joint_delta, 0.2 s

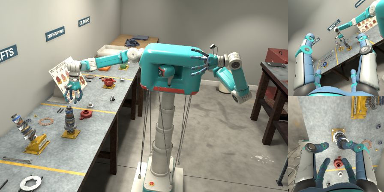R joints 29 72 -8 87 69 -104 145, 440 -566 258, 9 -6 -99, -74 -68 -2, 50, tips 0 -32 123, 31 0 123, 0 31 123, -31 0 123. L joints 55 41 -3 108 -66 71 -103, 416 116 566, 2 -99 -14, -99 -4 12, 126, tips 0 73 123, 73 0 123, 0 -73 123, -73 0 123. Torso joints 554. Base. Camera 1713 26 957, -90 -11 -43, -15 99 6

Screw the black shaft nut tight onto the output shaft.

R483510513588496510498501t500500500i500500500m500500500r500500500 B500500500
